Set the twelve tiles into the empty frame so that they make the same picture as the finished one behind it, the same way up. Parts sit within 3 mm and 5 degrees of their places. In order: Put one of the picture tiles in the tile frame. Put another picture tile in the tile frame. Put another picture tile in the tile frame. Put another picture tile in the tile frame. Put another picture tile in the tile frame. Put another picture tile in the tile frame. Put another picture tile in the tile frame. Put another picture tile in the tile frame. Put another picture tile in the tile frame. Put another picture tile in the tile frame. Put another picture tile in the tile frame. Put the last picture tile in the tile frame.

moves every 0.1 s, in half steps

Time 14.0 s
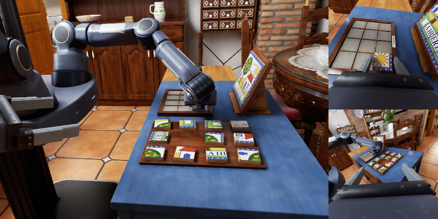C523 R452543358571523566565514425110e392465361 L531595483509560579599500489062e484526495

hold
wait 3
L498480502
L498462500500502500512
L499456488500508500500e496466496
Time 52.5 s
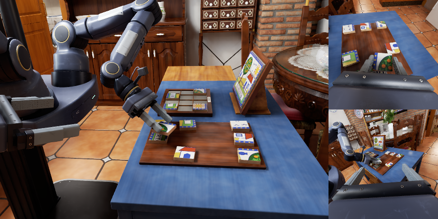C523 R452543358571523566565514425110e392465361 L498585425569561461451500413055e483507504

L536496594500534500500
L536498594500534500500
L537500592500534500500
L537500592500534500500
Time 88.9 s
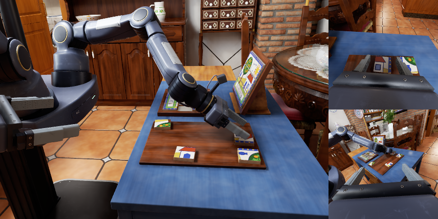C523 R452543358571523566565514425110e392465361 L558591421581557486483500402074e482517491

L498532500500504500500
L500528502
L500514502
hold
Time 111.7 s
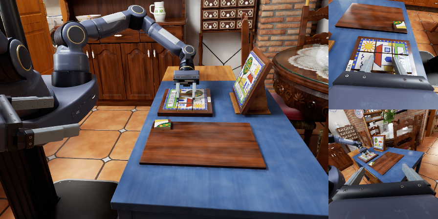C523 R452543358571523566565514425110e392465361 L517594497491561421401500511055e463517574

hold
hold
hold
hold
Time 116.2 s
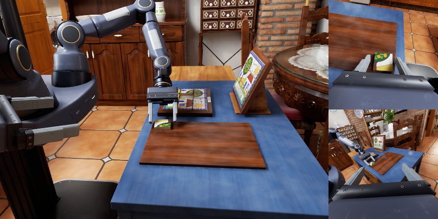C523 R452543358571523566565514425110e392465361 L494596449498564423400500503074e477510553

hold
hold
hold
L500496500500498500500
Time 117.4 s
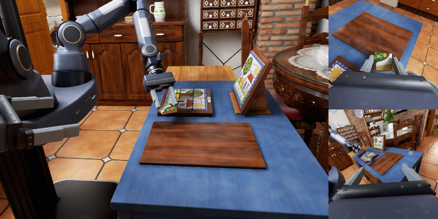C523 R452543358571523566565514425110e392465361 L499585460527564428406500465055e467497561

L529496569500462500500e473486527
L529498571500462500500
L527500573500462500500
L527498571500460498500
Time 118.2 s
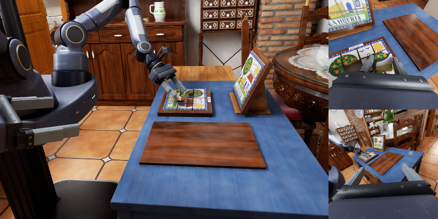C523 R452543358571523566565514425110e392465361 L512585492563564457444500417055e457494571

L527502569500462500500e492492501
L529504571500462500500
L525510565500462500500
L520514558500462500500
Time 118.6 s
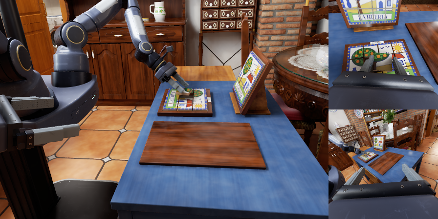C523 R452543358571523566565514425110e392465361 L518586505572564473465499406055e455493572

L514518544502466500500
L509516529502474500500
L504512517500484500500
L501508510500492498500
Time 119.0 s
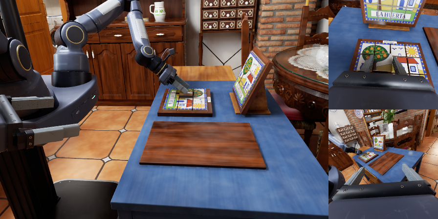C523 R453543358571523566565514425110e392465361 L521590513576564491488500401055e459497571

L500504504
hold
hold
hold
L498506500
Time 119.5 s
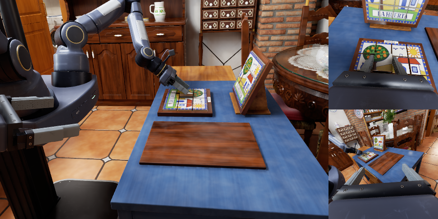C523 R452543358571523566565514425110e392465361 L521591514576564492489500401055e459498571

L496514500
L498514500
L498510500
L498506500
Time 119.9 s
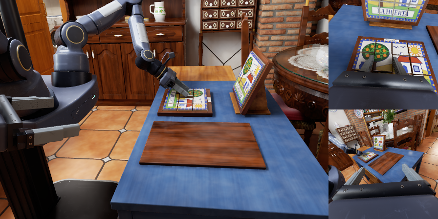C523 R452543358571523566565514425110e392465361 L521594513576564492489500401055e460501572

L498504502500500500510
L498502502500500500504
L498500500
hold
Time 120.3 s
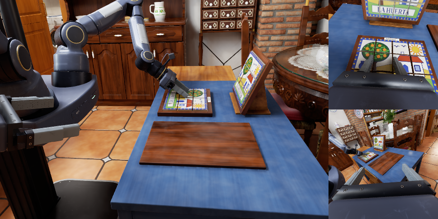C523 R452543358571523566565514425110e392465361 L521594513576564492489500401063e461502572

hold
hold
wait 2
L500482502
L496468502500500500540
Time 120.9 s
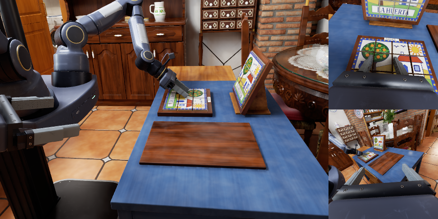C523 R453543358571523566565514425110e392465361 L521593513576564492489500401059e460501572

L484464498500500500540
L468468495500500500540
L450460493498500500540
L439450492500500500536
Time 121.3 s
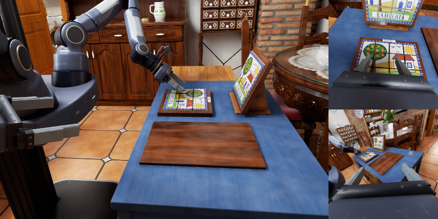C523 R453543358571523566565514425110e392465361 L514585512576564491489500401079e456493571

L429442491
L425434488500500500500
L427434490
L437440491
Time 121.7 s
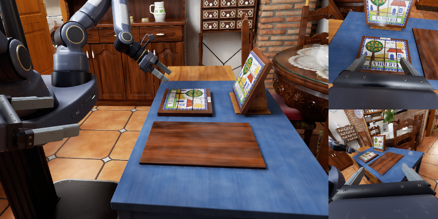C523 R452543358571523566565514425110e392465361 L499572510576564492489500401100e446478569

L450450493
L466462496
L484476498
L492486499
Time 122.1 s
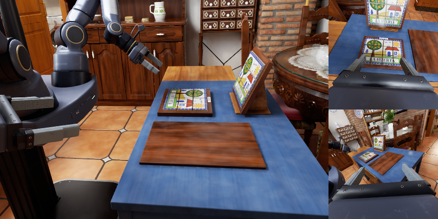C523 R452543358571523566565514425110e392465361 L492564509576564492489500401100e436467564

hold
L500496502
L500498502
hold
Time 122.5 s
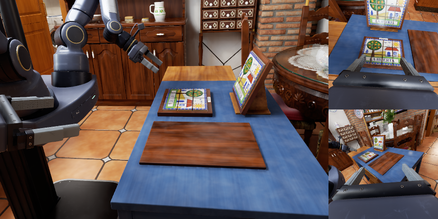C523 R452543358571523566565514425110e392465361 L491563509576564492489500401100e434466563

hold
hold
hold
hold
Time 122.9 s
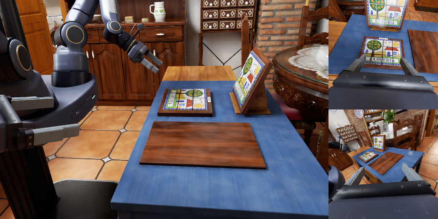C523 R452543358571523566565514425110e392465361 L491563509576564492489500401100e434466563

hold
hold
hold
hold
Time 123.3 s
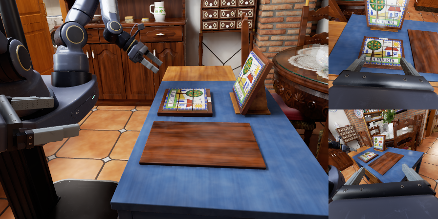C523 R452543358571523566565514425110e392465361 L491563509576564492489500401100e434466563

done
